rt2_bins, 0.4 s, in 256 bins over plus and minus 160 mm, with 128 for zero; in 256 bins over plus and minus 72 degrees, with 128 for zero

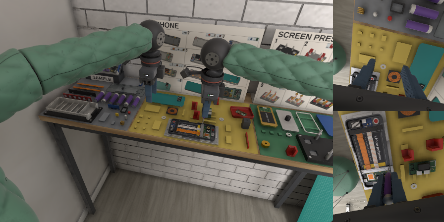R 740 349 72, 0 0 -100, 99 10 0, 13. L 757 549 98, 0 0 -100, 100 3 0, 51. Camera 190 362 488, 77 17 -62, 24 -97 3

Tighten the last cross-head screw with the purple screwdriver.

0 129 128 127 128 128 129 255 128 128 128 128 128 128 136
